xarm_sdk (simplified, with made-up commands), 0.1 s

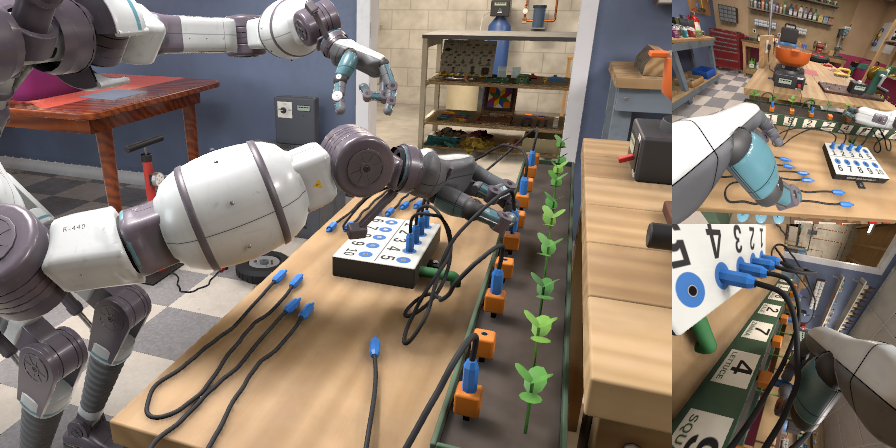R 1037 -47 115, 92 -1 -38, 5 99 10, 0, tips 24 43 134, 27 68 136, 9 56 78. L 691 286 193, 18 -62 -76, -96 -28 0, 50, tips 21 -9 153, 21 -106 154, 8 -54 93. Base. Camera 1084 -856 409, -35 86 -37, 93 37 0
right.set_servo_cartesian([1036.8, -47.0, 115.2, 165.5, 66.7, 163.8])
right.set_gripper_position(0)
right.move_thumb(24.0, 42.8, 133.5)
right.move_index(27.3, 67.7, 136.0)
right.move_middle(8.6, 56.0, 78.3)
left.set_servo_cartesian([691.5, 286.5, 192.7, -180.0, -40.4, -73.7])
left.set_gripper_position(359)
left.move_thumb(21.3, -9.4, 153.4)
left.move_index(21.2, -106.0, 154.4)
left.move_middle(8.2, -54.2, 92.9)
base.move(0.0, 0.0, 0.0)

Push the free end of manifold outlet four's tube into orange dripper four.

right.set_servo_cartesian([1036.6, -46.7, 103.8, 161.6, 64.8, 160.2])
right.set_gripper_position(4)
right.move_thumb(29.0, 71.8, 116.5)
right.move_index(34.3, 39.7, 113.0)
right.move_middle(8.5, 56.0, 78.2)
left.set_servo_cartesian([692.2, 286.5, 192.2, -180.0, -40.4, -73.6])
left.set_gripper_position(355)
left.move_thumb(21.9, -9.6, 153.2)
left.move_index(21.3, -106.1, 154.4)
left.move_middle(8.1, -53.7, 92.5)
base.move(-0.1, 0.0, 0.0)
